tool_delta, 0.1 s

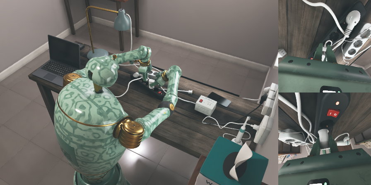R 73 1134 1258, -64 71 30, -41 1 -91, 26. L 25 1108 1282, 4 100 -2, 37 1 93, 14. Base. Camera 2029, -1 70 72, 100 2 0

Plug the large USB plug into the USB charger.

R499500501500500500474 L499499500500499500486 B500500500
